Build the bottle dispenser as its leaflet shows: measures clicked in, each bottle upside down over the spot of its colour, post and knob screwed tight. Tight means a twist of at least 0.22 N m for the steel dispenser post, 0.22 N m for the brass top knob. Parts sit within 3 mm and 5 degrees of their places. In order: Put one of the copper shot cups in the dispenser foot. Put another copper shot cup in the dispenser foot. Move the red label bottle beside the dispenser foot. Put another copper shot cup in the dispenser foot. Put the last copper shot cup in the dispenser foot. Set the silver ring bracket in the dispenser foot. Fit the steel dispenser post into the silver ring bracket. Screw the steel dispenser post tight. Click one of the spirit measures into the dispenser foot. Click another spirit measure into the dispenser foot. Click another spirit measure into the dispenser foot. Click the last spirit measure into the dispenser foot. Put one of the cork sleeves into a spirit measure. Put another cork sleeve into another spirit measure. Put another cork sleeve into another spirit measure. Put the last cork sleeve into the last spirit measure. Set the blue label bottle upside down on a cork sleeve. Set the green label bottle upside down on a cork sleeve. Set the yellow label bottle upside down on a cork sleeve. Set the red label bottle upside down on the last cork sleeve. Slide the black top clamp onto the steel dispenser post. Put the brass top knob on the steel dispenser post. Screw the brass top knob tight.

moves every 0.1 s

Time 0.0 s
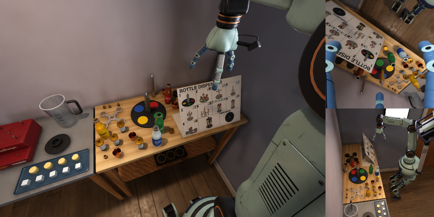C548 R545567355501600500408501462142t500418647i571541647m429541647e543510268

hold
B505500499
B517501496
B532503493
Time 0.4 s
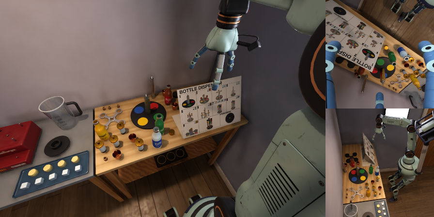C547 R545566355500600501408501462142t500418647i571541647m429541647e543510268

B545504490
B553505488
B555505488
B551504489
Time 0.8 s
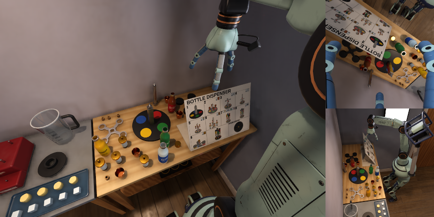C548 R545567355501600500408501462142t500418647i571541647m429541647e545510265

B542503491
B528502494
B512501497
hold
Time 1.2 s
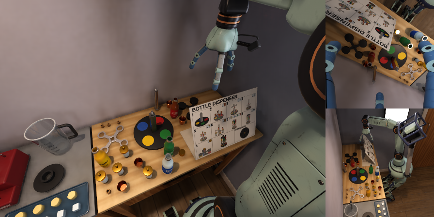C548 R546567355501600500408501462142t500418647i571541647m429541647e544510268

hold
hold
hold
hold
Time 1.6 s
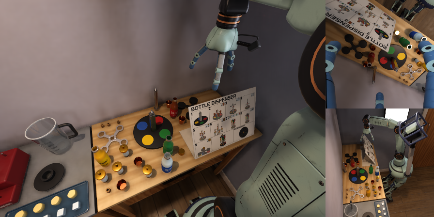C548 R545567355501600500408501462142t500418647i571541647m429541647e543510268

hold
hold
R499498500t500511500i491495500m509495500
R495495503t500512500i490494500m510494500
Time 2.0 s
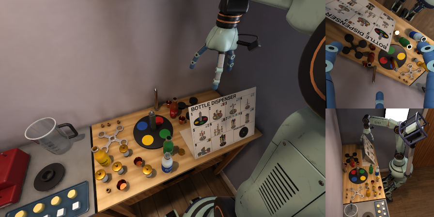C548 R545566355501600501408501462135t500424647i566538647m434538647e543510268

R482492509t500511500i491495500m509495500
R469493517t500507499i491495499m509495499
R460499528500499500500t500506500i491495500m509495500
R457507538500497500500t500505500i491495500m509495500
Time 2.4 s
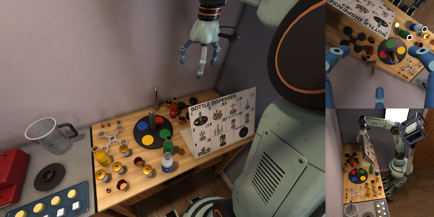C547 R531564365501600500408501460111t500435647i554531647m446531647e541512277

R461514547500489501500t500506500i490494500m510494500
R467519552500481501500t500507500i490494500m510494500
R475524552500477501500t500508500i490494500m510494500
R482527548500476501500t500508500i490494500m510494500
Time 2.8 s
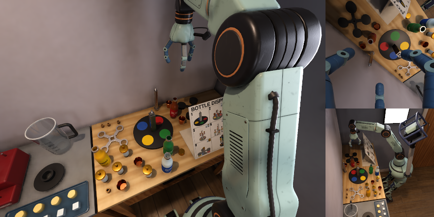C548 R518573386501600499422500437087t500444647i543524647m457524647e536523300

R495526531501480501500t500508500i490494500m510494500
R508525513501484501500t500508500i496498500m504498500
R520525494501484501500t500508500i495497500m505497500
R526530484501483500500t500511500
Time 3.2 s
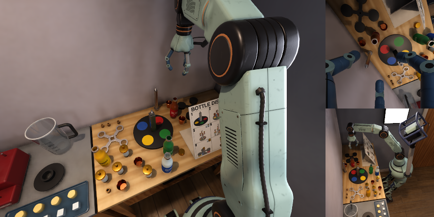C548 R523585390500600500442500419069t500454647i535520647m465520647e536527306

R524543482501484500500t500503500i495497499m505497499
R518555486500487500500t500512498i483490495m517490495
R512562490500492500500t500504499i496498499m504498499
R509564493t500513497i489494496m511494496
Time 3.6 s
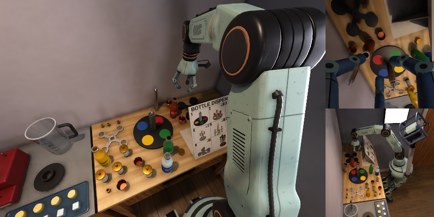C548 R530609384500600500456500410047t500463646i525514645m475514645e538523301

R506565495t500499501i508505502m492505502
R505564496
R503564497i509505503
R502564498
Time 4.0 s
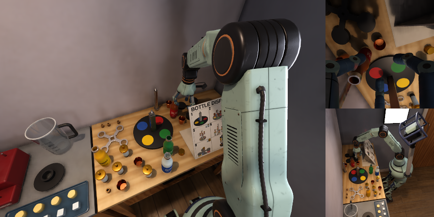C548 R531637383500600500456500410058t500463647i532518646m468518646e538528308

R501563498
R501557499
R501543499
R500528500
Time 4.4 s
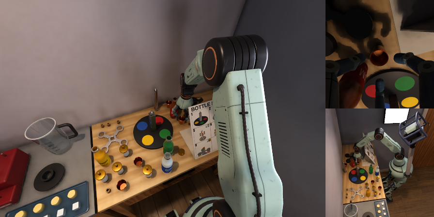C548 R532659382500600500456500410059t500462647i532519647m468519646e537537318

R500513500
hold
hold
hold
